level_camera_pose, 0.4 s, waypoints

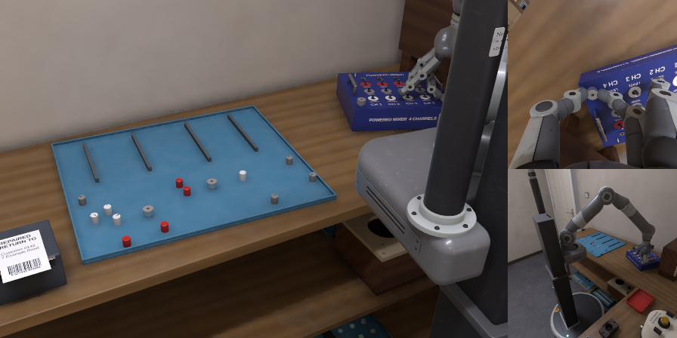R 493 652 1360, -4 100 1, -96 -5 27, 15, tips 0 -20 176, 30 106 172, 0 18 178, -30 95 176. Base. Camera 1549, 0 55 84, 100 0 0
R623663590496600501404495527015t500500500i500500500m500500500r500500500 B500500500

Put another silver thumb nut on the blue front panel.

R623663590496600501404495527008t500501500i500501500m500498499
